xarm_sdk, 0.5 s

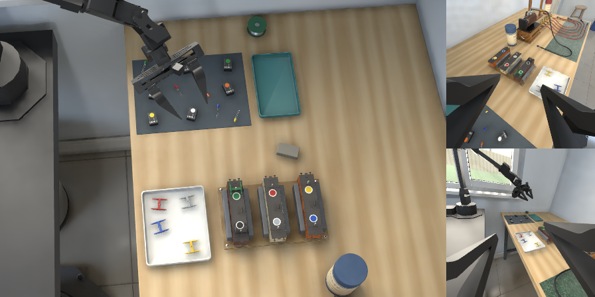R 231 -141 257, 40 91 -12, 86 -33 38, 66. L 481 280 236, 44 -67 -59, -89 -41 -20, 58. Camera 437 -325 1439, 8 39 -92, 99 -11 4
right.set_servo_cartesian([231.1, -140.5, 257.2, 107.1, -66.4, 140.3])
right.set_gripper_position(850)
left.set_servo_cartesian([481.4, 280.0, 235.6, -161.1, -51.1, -80.1])
left.set_gripper_position(747)

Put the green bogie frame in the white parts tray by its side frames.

right.set_servo_cartesian([231.1, -140.5, 257.1, 107.1, -66.4, 140.2])
left.set_servo_cartesian([532.5, 212.5, 203.8, -171.5, -37.8, -83.2])
left.set_gripper_position(531)
